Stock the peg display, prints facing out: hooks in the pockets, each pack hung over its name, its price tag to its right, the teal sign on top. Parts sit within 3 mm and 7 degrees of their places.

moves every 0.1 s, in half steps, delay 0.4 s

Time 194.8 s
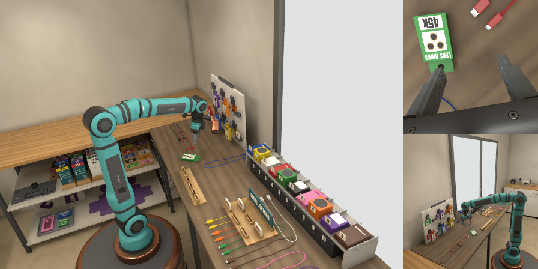C528 R466716627480598506526499596066

hold
hold
hold
hold
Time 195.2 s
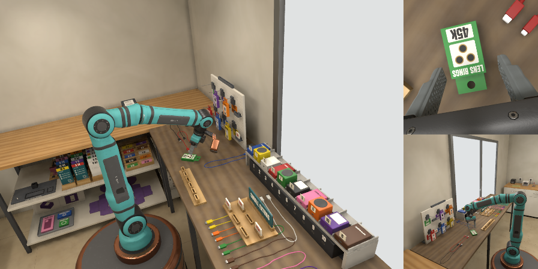C528 R460725616462591515535499594066

hold
hold
R500500500
hold
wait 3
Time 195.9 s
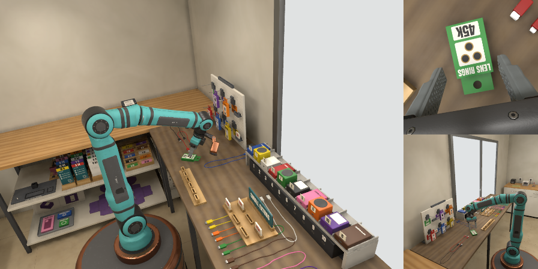C528 R460726614462591515535499594066

R496506499
R493516502497500500500
R490534503
R488546503
R488546503
R490538503
